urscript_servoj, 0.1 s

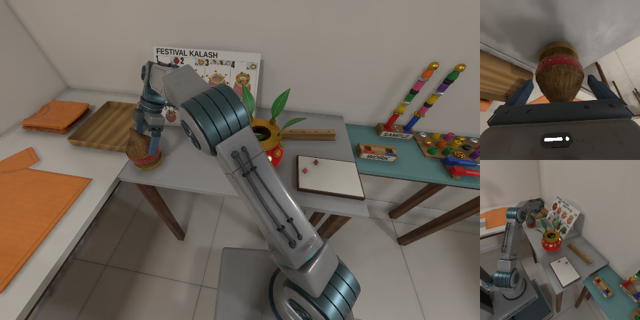R joints -49 44 -12 64 39 78 77, 450 510 89, -35 37 -86, -74 -68 1, 110. Torso joints 311. Base. Camera 0 155 557, 64 4 -77, 6 -100 0
servoj([-0.8522, 0.7645, -0.2072, 1.1192, 0.6863, 1.3623, 1.3502])
rq_move(0)
set_torso([0.311])
set_base([0.000, 0.000, 0.0000])

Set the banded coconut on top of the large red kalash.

servoj([-0.8667, 0.7768, -0.1991, 1.1510, 0.6916, 1.3153, 1.3402])
set_base([0.000, 0.000, -0.0003])
